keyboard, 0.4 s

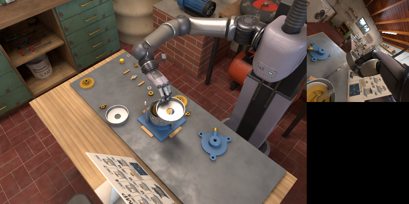R 30 675 555, 22 89 -40, 44 -45 -78, 0, tips 16 35 103, 18 45 105, 7 43 104, -9 46 101. Base. Camera 1755, -2 78 62, 100 3 0

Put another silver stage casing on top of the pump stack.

> a30 f7 w57 q8
